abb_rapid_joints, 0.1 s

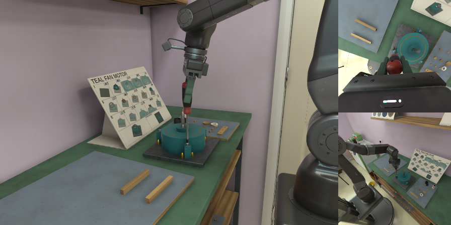R joints 7 12 98 6 61 -33, 451 -91 222, 18 6 -98, 41 -91 1, 33. Torso joints 454. Base. Camera 188 648 403, 39 -88 -28, -92 -40 -3
MoveAbsJ [6.6,12.2,97.5,5.6,60.7,-33.2], vmax, fine, tool0;
g_MoveTo 32.9;
Set_torso [454.1];
Set_base [0.0,0.0,0.0];

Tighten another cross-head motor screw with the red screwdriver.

MoveAbsJ [3.4,11.4,100.0,-1.1,57.8,1.3], vmax, fine, tool0;
g_MoveTo 23.0;
Set_base [-0.1,0.0,0.0];
